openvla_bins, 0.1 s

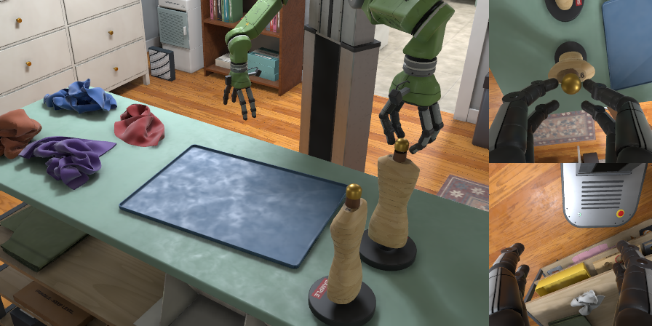R -19 -203 2061, 1 85 52, 50 45 -74, 126, tips 18 -74 147, 18 74 147, -18 74 147, -18 -74 147. L 333 -48 1146, 1 85 52, -71 -36 61, 34, tips 18 25 147, 18 -25 147, -18 -25 147, -18 25 147. Base. Camera 1627, -1 -85 -52

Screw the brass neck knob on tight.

128 128 128 128 128 128 255 128 128 128 128 128 128 128 128 128 128 128 128 125 128 129 128 90 105 69 128 128 128 128 128 128 128 128 128 128 128 128 128 128 128
